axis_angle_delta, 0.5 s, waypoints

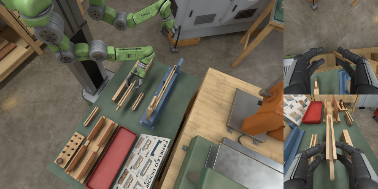R 441 -114 89, -5 -82 -58, -100 4 3, 15, tips 19 -15 145, 18 16 145, -18 16 145, -18 -15 145. L 496 390 167, 26 25 -93, 97 -7 25, 35, tips 18 25 147, 18 -25 146, -18 -25 146, -18 25 146. Base. Camera 712 -497 972, -19 38 -91, 88 47 1

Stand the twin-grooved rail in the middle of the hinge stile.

right position: 9.4 5.0 10.7; rotation: 1.00 0.00 -0.03 33.9; gripper: 0.0; thumb: 0.0 3.2 -1.9; index: 0.0 -4.3 -2.9; middle: 0.0 -4.2 -2.8; ring: 0.0 4.2 -2.8
left position: 0.0 0.0 0.0; thumb: 0.0 0.0 -0.1; index: 0.0 0.0 0.0; middle: 0.0 0.0 -0.1; ring: 0.0 0.0 -0.1
base: 0.0 0.0 0.0
